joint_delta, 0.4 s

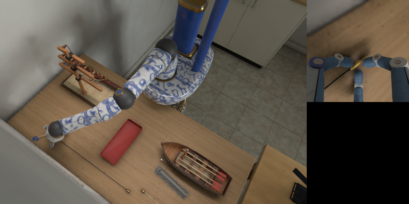R joints -4 88 -64 51 51 52 120, 665 -298 5, 6 -43 -90, -89 -43 15, 21, tips 0 -19 132, 16 10 133, -15 10 131. Torso joints 591. Base. Camera 731 310 1152, -42 -21 -88, -55 84 6

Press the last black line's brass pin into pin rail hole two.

R501504501498501494501495t500504500i497497500m501497502 B500500500
